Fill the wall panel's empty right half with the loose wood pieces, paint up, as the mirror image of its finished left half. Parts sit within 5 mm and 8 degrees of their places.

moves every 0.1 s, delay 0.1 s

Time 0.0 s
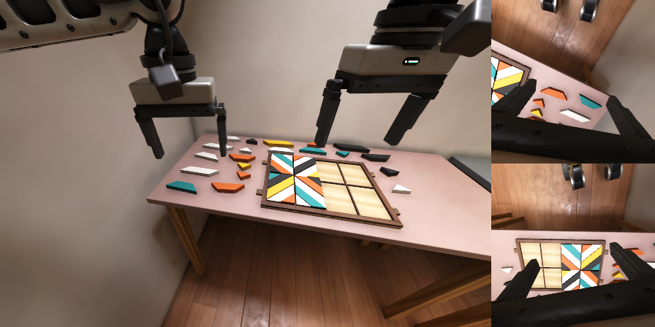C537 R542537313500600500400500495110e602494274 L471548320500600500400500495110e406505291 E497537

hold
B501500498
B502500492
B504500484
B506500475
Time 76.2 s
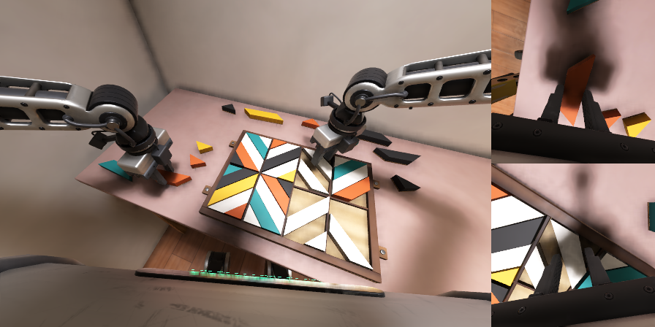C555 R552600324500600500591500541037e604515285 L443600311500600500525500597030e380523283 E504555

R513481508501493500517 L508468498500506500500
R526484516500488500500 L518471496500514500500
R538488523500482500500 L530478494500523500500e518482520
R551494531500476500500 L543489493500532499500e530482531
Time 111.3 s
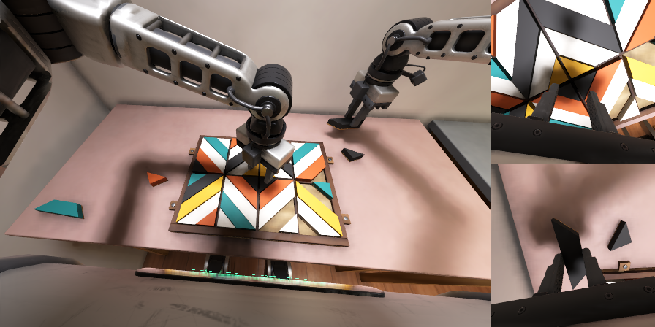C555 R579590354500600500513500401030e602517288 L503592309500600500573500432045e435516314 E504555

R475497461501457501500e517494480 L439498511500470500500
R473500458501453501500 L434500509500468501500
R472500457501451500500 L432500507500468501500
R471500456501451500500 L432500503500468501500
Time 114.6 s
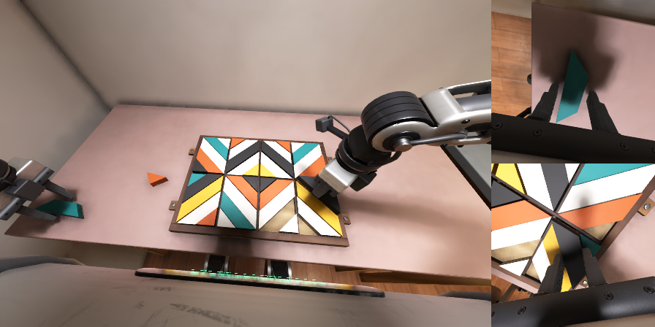C555 R543596298496600505576500565030e611517278 L381604290500600500515500599045e372548219 E504555

R500505500 L500500500500500500460
R500504500 L500500500500500500490
R501504500 L500500500500500500490
R501503499 L500500500500500500490
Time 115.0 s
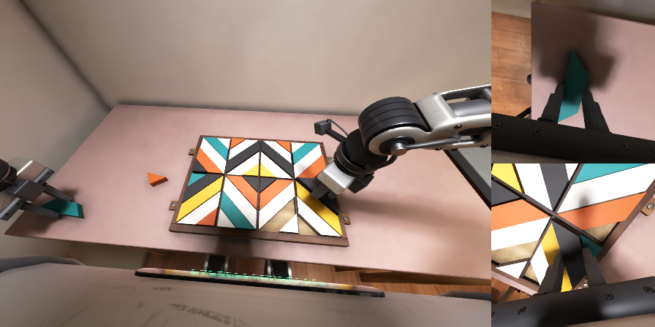C555 R543598298496600505576500565030e611517278 L381604290500600500515500599030e372548219 E504555

R501502498
R501502498
R501503499499500499500
R501503501
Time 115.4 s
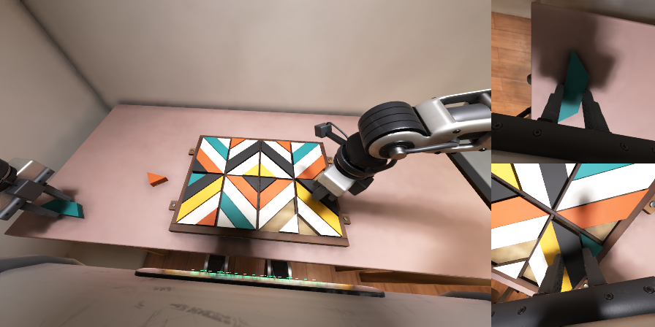C555 R544599297496600505576500565030e611518278 L381604290500600500515500599030e372548219 E504555

R500503502498500498500
R500503501497500497500
R500502501497500497510
R500501501499500499507
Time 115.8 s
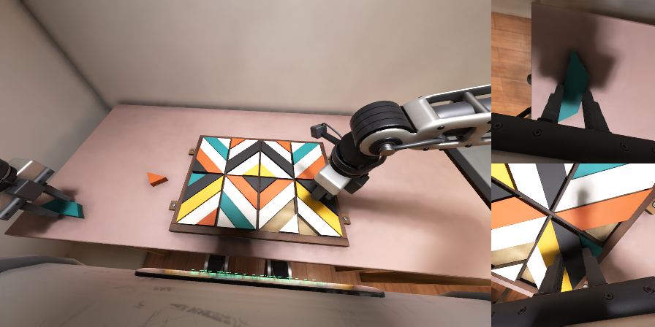C555 R544600298499600501576500564030e609518280 L381604290500600500515500599030e372548219 E504555

hold
R500500500500500500500
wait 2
R500496500 L500492500
R501492501500500500508 L501482500
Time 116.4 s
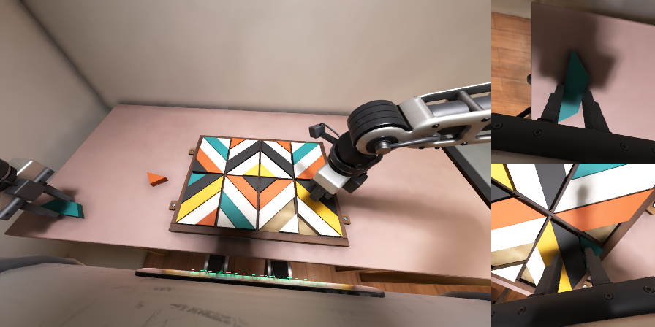C555 R544600298500600500576500565037e608518281 L381604290500600500515500599030e372548219 E504555

R505488504500498500500e503491494 L503472501500502500500e499501503
R510486510500496500500 L507467503500504500500e497495507
R520488519500494500500 L516470508500509500500e493486514
R530491527500491500500 L527478512499515500500
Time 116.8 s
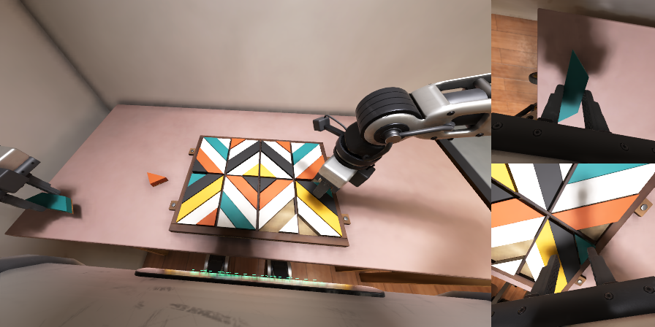C555 R547595301500600500574500568045e611515277 L384592291500600500519500598030e371546222 E504555

R540496536500487500500 L540488517499521500500
R545499542500485500500 L550497520499526499500
R547503542500485499500 L557500519499529499500
R543506539500485499500 L560500517499529499500
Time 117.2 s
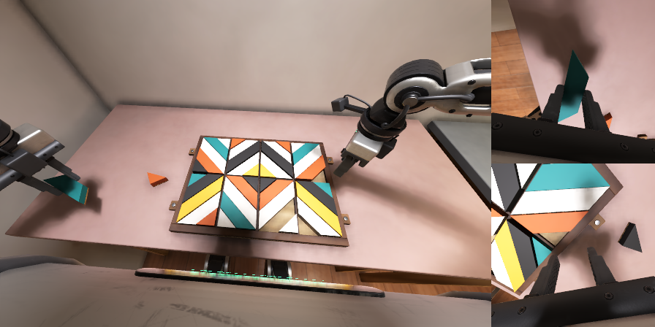C555 R565594317500600500559500580045e616518270 L402587299500600498552502586030e367537240 E504555

R534510531500488500500 L563500513499529499500
R524512523501491500500 L565500511499530499500
R514511514 L566500508499530499500e522471570
R506508506500498499500 L567500505499530498500e534471570
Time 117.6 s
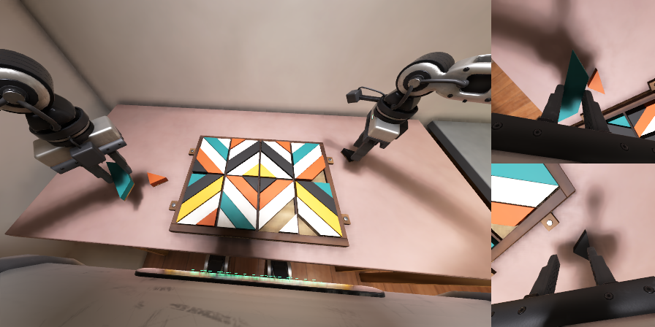C555 R578597329500600500547500588045e616521271 L426587304499600497581503559030e370528262 E504555

R502504501 L568500501499529498500
R500501500 L569500498499529498500
L568500494499530498500
L568500491499530497500e562489547
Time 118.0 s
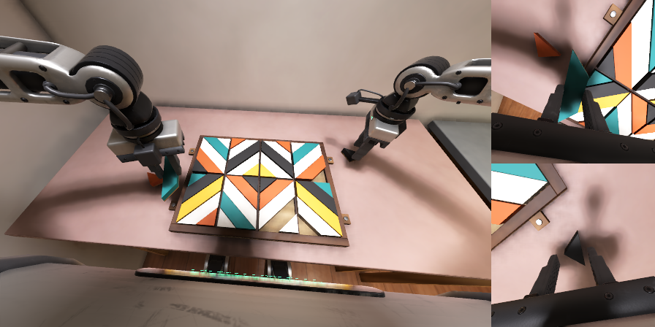C555 R579599330500600500545500589045e615521272 L460587304498600495599502512030e395516298 E504555

Re499497500 L568499487498530497500e565493540
L567499484499530497500e567498532
L565500480499529497500
L562500477499529497500
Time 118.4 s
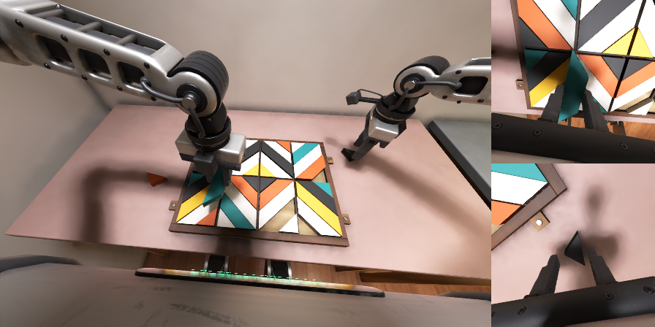C555 R579599330500600500545500589045e615520273 L485587298498600494596500472030e417514310 E504555

L558503475499528497500
L552507476499526497500
L540511480499520498500
L528514485499514498500
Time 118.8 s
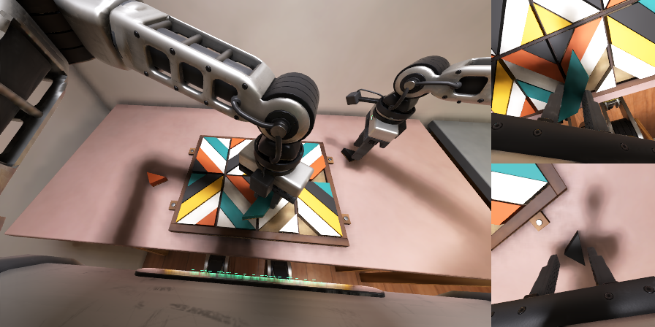C555 R579599330500600500545500589045e615520273 L512589286498600492573496432030e450519315 E504555

L516513492500508498500
L507509497500504499500
L502505500
hold
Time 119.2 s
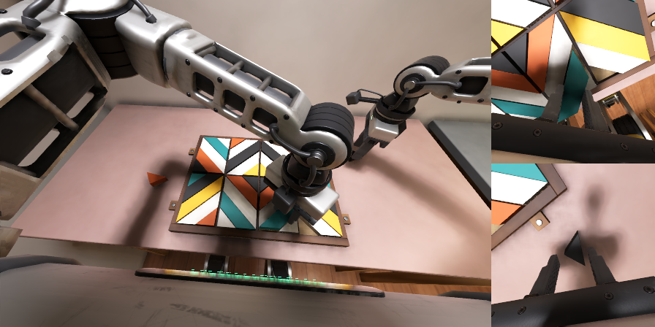C555 R579599330500600500545500589045e615520273 L518594282499600492565495424030e455522314 E504555

hold
L500499500
hold
hold
R500502500 L500500500
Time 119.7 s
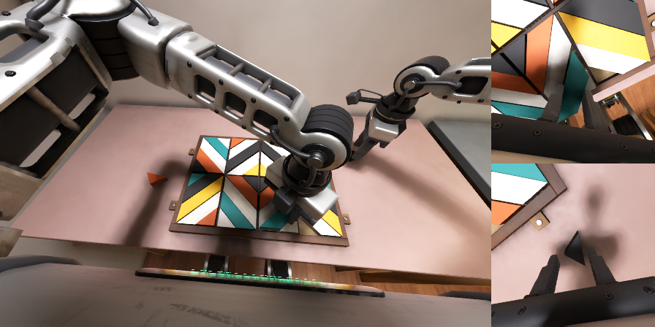C555 R579599330500600500545500589045e615521273 L518594283499600492565494424030e455522315 E504555

R500504500 L501501500
R500505500 L501503500
R500505500 L500504500
R500505500 L500505500
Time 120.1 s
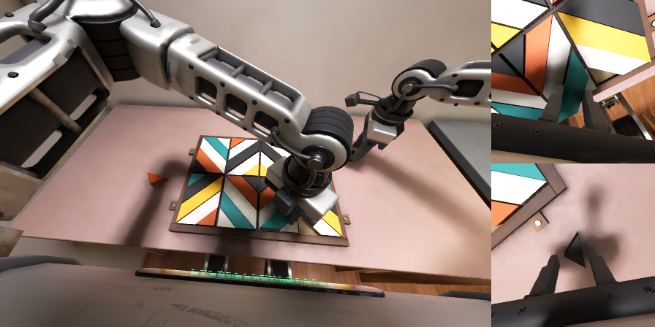C555 R579601330500600500545500589045e615521273 L519595283499600492565494424030e455522314 E504555

R500505500 L500506500
R500504500 L499504501
R499503500500500500460 L498502502
R499502500500500500460 L499502501501500501500
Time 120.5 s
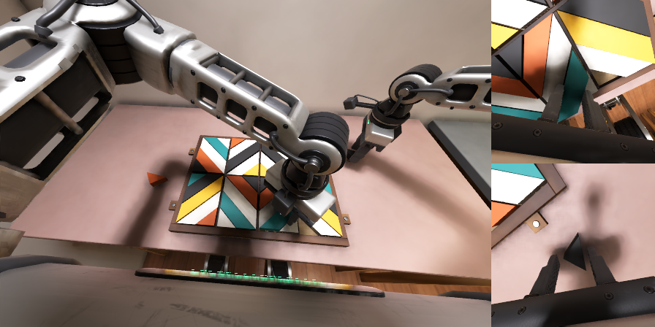C555 R579603330500600500545500589045e615522273 L518597283499600492565494424030e455523315 E504555

R500501500500500500460 L500503500503500502500
L501503500503500502500
L500503500502500502500
L500503500
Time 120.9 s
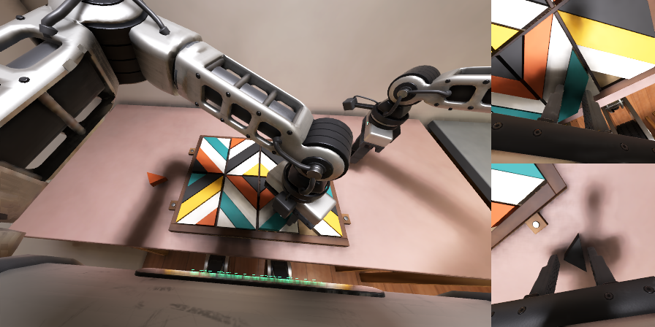C555 R579603330500600500545500589045e615522274 L518598283496600495565498424030e457523314 E504555

R500500500500500500464 L500503501501500501500
L501503501
L502502501
L502502501
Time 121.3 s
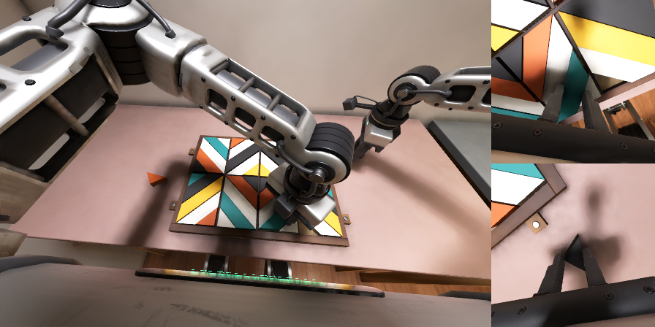C555 R579603330500600500545500589029e615522274 L519600283495600496565500424030e458523314 E504555

L501503501500500499500
L500503500501500498500
L499503499502500497500
L499502498503500497500
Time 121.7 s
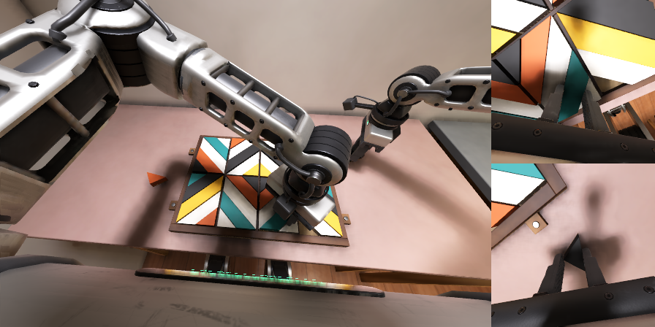C555 R579603330500600500545500589029e615522273 L519601283497600497565500424030e458524314 E504555

L500501499502500498510
L500501499501500499507
hold
hold
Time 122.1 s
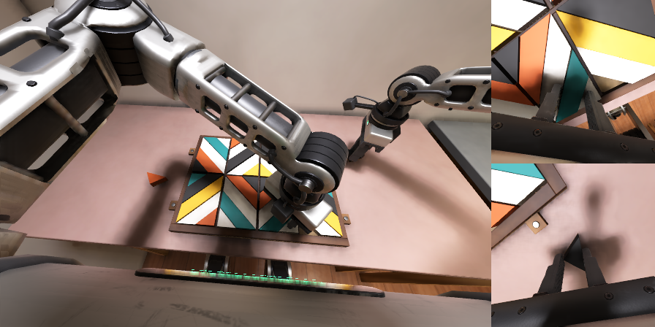C555 R579603330500600500545500589029e615522274 L519601283500600500565500424037e458523314 E504555

hold
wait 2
R500493500 L500495500
R500484500500499500500 L499489501500500500508
R498476498500497501500 L494483503500502500500
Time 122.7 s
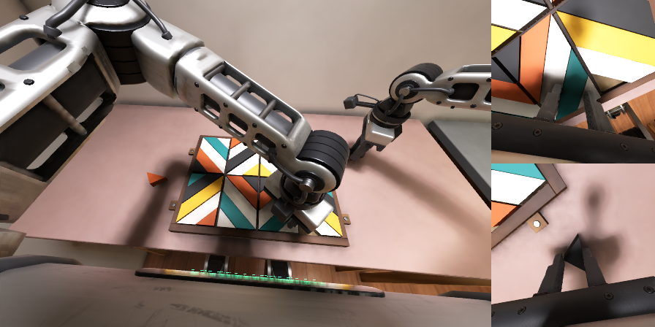C555 R579601330500600500545500589029e615522273 L519600283500600500565500424038e458523314 E504555

R494473495500493500500 L487480507500505500500
R486476490500485500500 L475482513500509500500
R478482485500475500500e499490498 L462487519500512500500
R469491478500464500500 L450493523500516500500
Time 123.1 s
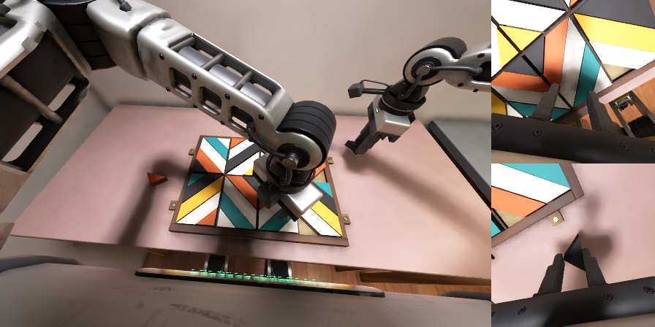C555 R573590326500600501523499597029e616517270 L508592289500600500555500417045e443518315 E504555

R462498473500456500500 L443498525500519500500e434495493
R461503472499454500500 L440500525500520500500e430498486
R463506473499457500500 L438500523500521501500e430501479
R470509478500465500500 L437501521500521501500e433503471
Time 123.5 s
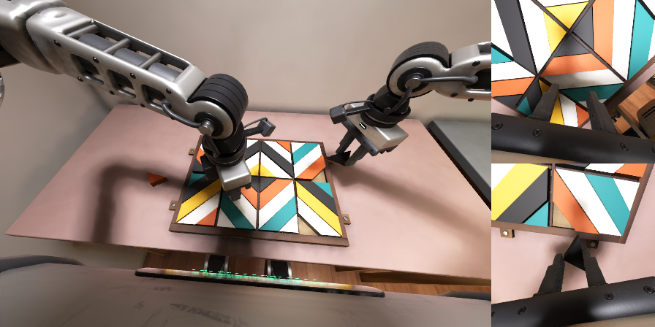C555 R559590316500600500464500593029e614516272 L485591298501600500532500405045e421517312 E504555

R478511484500475500500 L438500519500520500500e437505463
R488510491500486501500 L438500516500520500500e440506456
R495507497500494501500 L438501514500521501500
R499504499 L441504511501520501500
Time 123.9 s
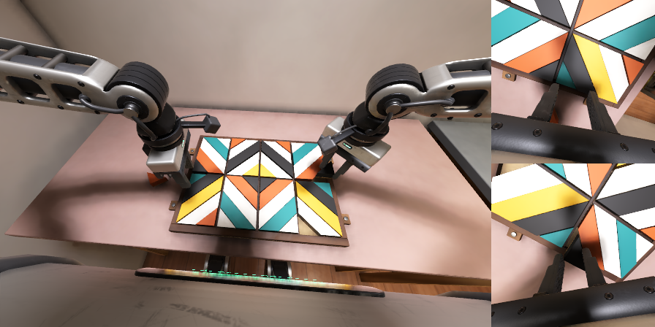C555 R551595310499600500436499577029e611517277 L455592306500600500498500400045e386520290 E504555

L445509509501518501500
L456514506500515501500
L468517504500511501500
L482515503500506500500
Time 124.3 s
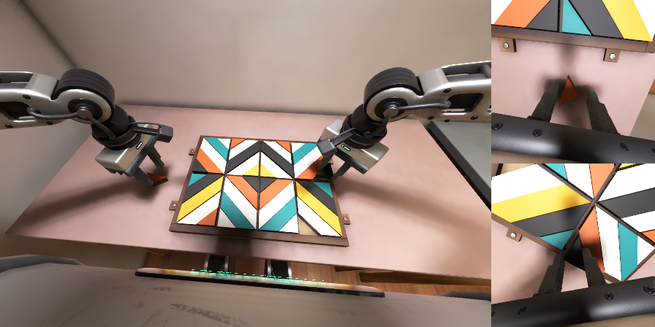C555 R550595310499600500436499576029e611517277 L437596309500600500477500403045e376525276 E504555

L492511501500502500500
L498506500
hold
hold
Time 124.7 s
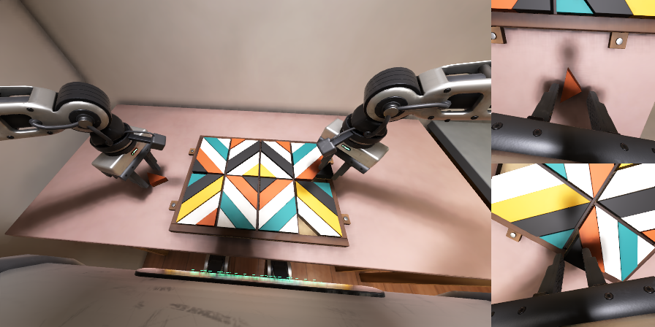C555 R550595310499600500436499577029e611517277 L433600309500600500473500404045e373528272 E504555

L500500500
hold
R500501499 L500502500
L500504500
R500502499 L500505500
R500503500 L500505500
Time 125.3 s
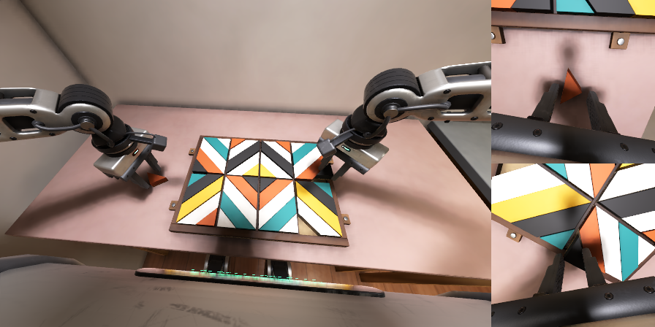C555 R550595310499600500436499577029e611517277 L433601309500600500474500404045e374528273 E504555

R500504500 L500505500
R500504500 L500505501
R499504501
R499505501 L500502500
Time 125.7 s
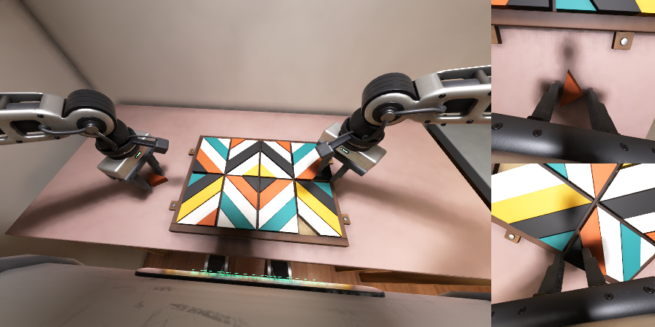C555 R550597310499600500436499577029e611518278 L433603310500600500474500404045e374528273 E504555

R499506501 L500502499500500500460
R499505500 L500501499500500500460
R500505500 L500500500500500500461
R500505500
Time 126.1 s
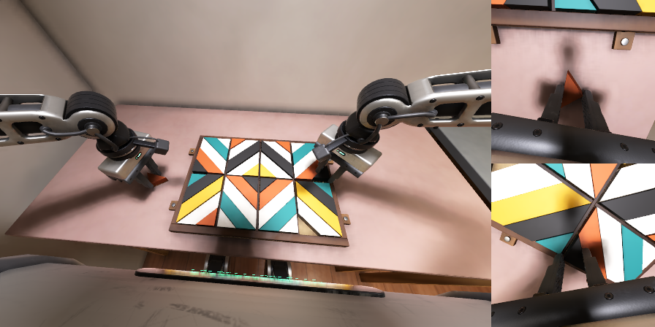C555 R550600310499600500436499577029e610519279 L433604309500600500474500404029e374529273 E504555

R501504500500500500510
R500502499500500499508
hold
R500500500
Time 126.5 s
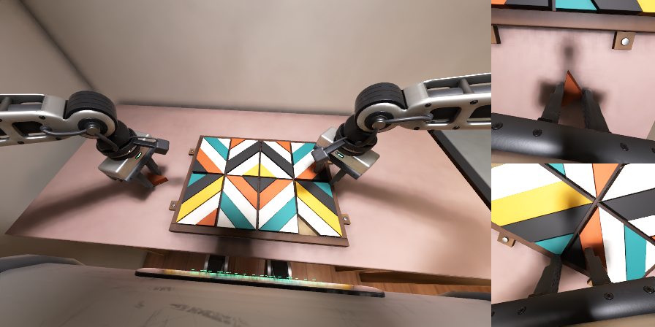C555 R550601310500600500436500577037e610520279 L433604310500600500474500404029e374529273 E504555

hold
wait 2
R500489500 L500491500
R501476499 L501482500
R505463498 L503472499500501500500e501490498
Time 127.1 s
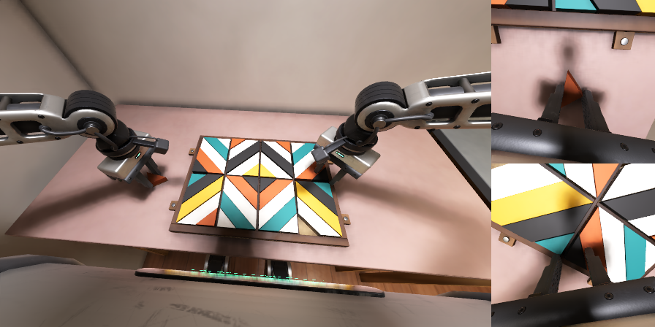C555 R550599310500600500436500577037e610519279 L433602309500600500474500404029e374528273 E504555

R511457496500500500540e510484479 L508467497
R522462492500500500540e516489470 L520470493500503500500
R532472488499500500540 L532478489500506500500
R540486485499500500514 L545488485499508500500
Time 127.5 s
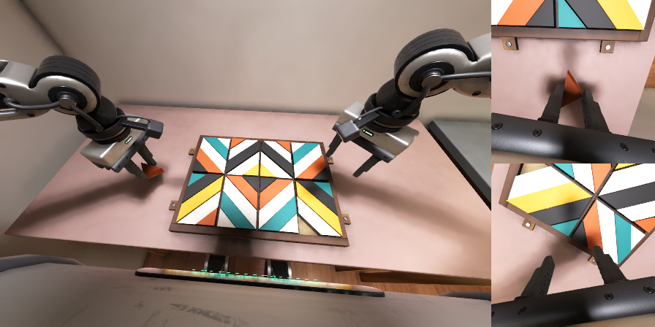C555 R556582308500600501436499577076e615513269 L438589308500600501471501404029e375523274 E504555

R542496484 L555496481499510500500
R536500487 L561500479500511500500
R527501490 L563501479500511500500
R515500495 L564501479500511499500e567488546
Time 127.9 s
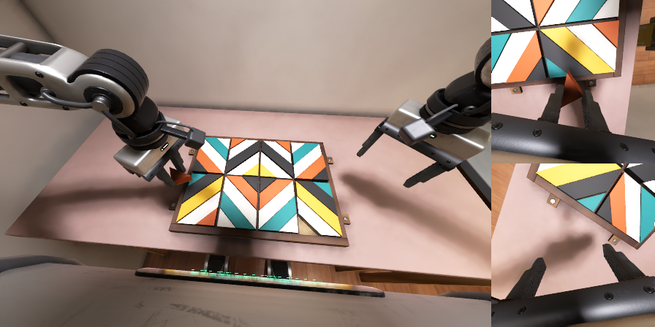C555 R572578301500600500436500577090e624521251 L460586300499600500458500409029e390516294 E504555

R507500498 L564500479500511499500
L563500479500511499500
L564500479500511499500
L564500479500511499500
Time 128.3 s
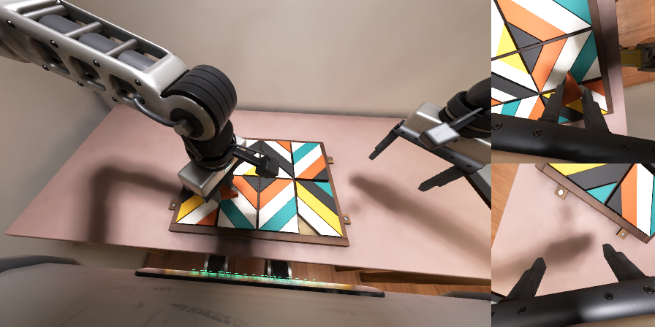C555 R576578300500600500436500577090e625523246 L488586291499600500443500418029e422512311 E504555

L564501479500511499500e572502503
L561504481500511499500e567504496
L556509483500510499500
L545514486500507499500
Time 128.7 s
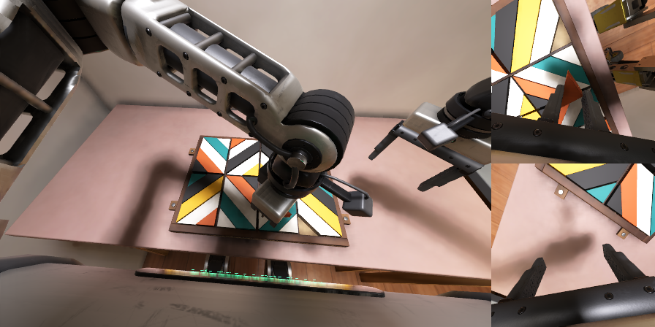C555 R576578300500600500436500577090e625523247 L515587281499600500430499429029e454514313 E504555

L533516491500505499500
L519515496500503499500
L508511499500502499500
L502506501
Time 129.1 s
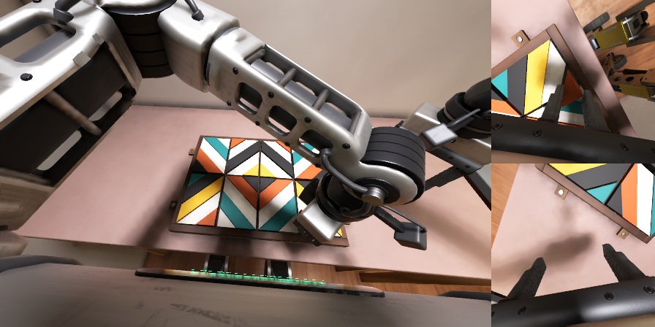C555 R576578300500600500436500577090e625523247 L530594276499600500424499435029e470520310 E504555

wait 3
L500500500
hold
L500501499
L500503500
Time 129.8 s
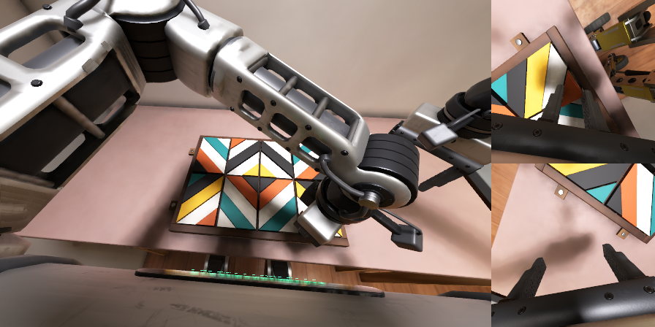C555 R576578300500600500436500577090e625523247 L530595276500600500424500435029e470520310 E504555

L500505500
L500506500
L500506500
L501504501
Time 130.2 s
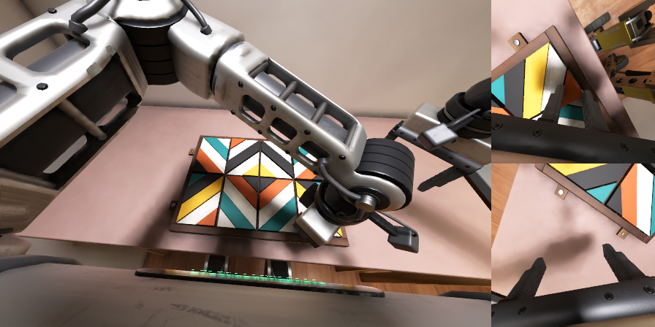C555 R576578300500600500436500577090e625523247 L530597276500600500424500435029e470521310 E504555

L502503501
L501504501
L500505501
L500505500
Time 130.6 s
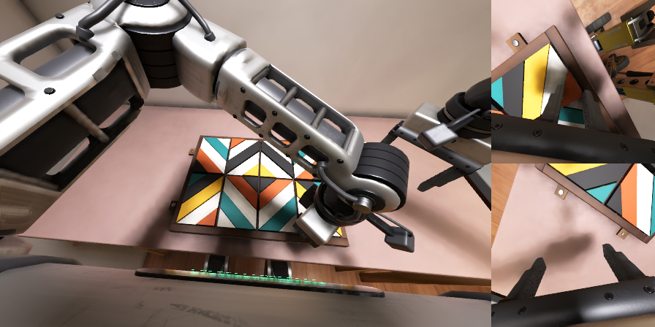C555 R576578300500600500436500577090e625523247 L531599277500600500424500435029e471522310 E504555

L500506499
L500505499500500500510
L500503500500500500508
hold
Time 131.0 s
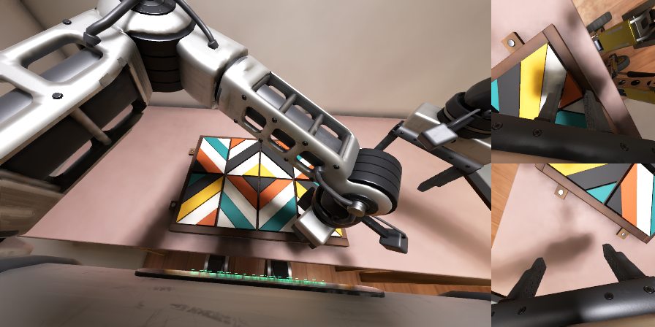C555 R576578300500600500436500577090e625523247 L531601276500600500424500435039e471523310 E504555

hold
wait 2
L500488500
L499475500
L493462502
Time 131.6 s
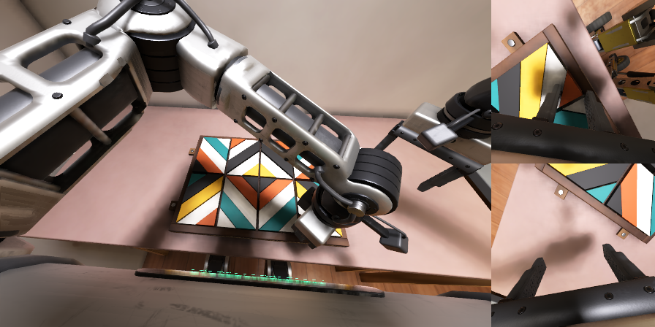C555 R576578300500600500436500577090e625523247 L531598276500600500424500435037e470521310 E504555

L486455505500500500540
L473460509500500500540
L461471513500500500540
L448484517500500500514
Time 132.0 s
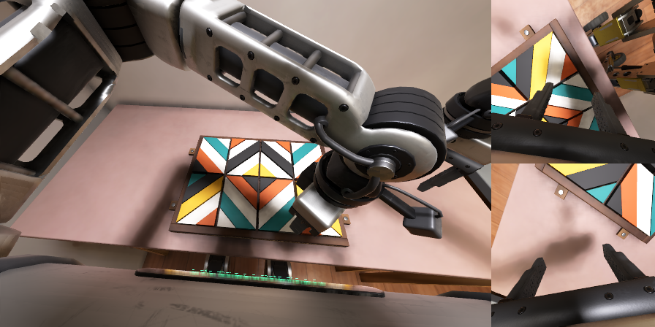C555 R576578300500600500436500577090e625523247 L524582279500600500424500435076e461513311 E504555

L439495520
L435500521e427500498
L435501521e424502490
L435501521e423506481
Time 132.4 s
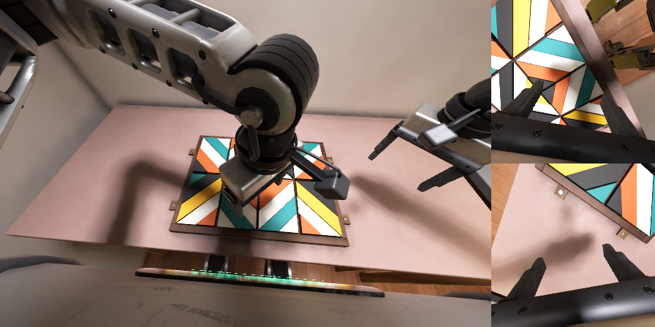C555 R576578300500600500436500577090e625523247 L499578287501600500424501435090e433511313 E504555

L434501521e423510471
L434501521e426512461
L434501522
L434501522
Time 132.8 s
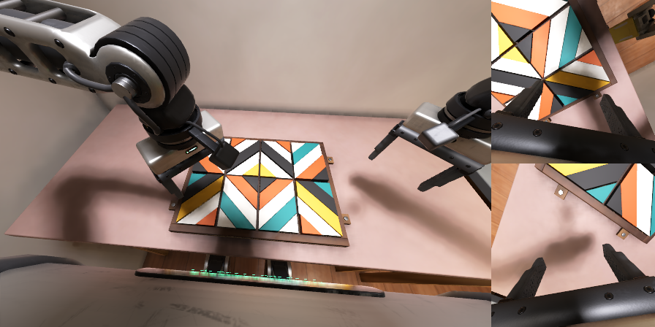C555 R576578300500600500436500577090e625523247 L471578296501600500424501435090e399515300 E504555

L435501521
L438501521
L442501519
L453501515
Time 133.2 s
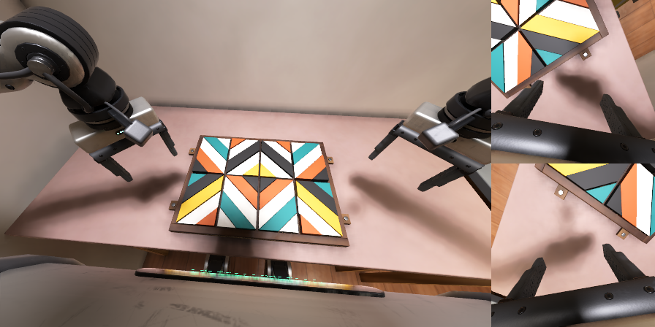C555 R576578300500600500436500577090e625523247 L443578305501600500424501435090e376523277 E504555

L466501511
L481501508
L491500504
hold
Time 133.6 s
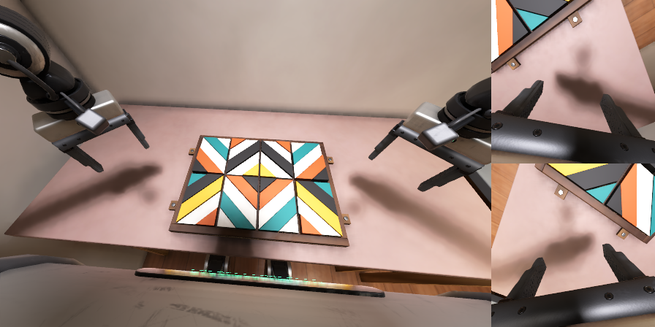C555 R576578300500600500436500577090e625523247 L428578310501600500424501435090e371527265 E504555

hold
hold
hold
hold
